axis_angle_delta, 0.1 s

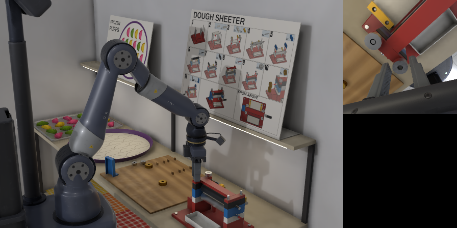R 474 -29 963, 1 1 -100, -29 -96 -1, 33. Base. Camera -227 -1352 1669, 40 87 -31, 91 -42 0

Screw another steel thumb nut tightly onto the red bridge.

position: 0.1 0.0 0.0; rotation: -0.01 0.00 1.00 30.2
base: 0.0 0.0 0.0
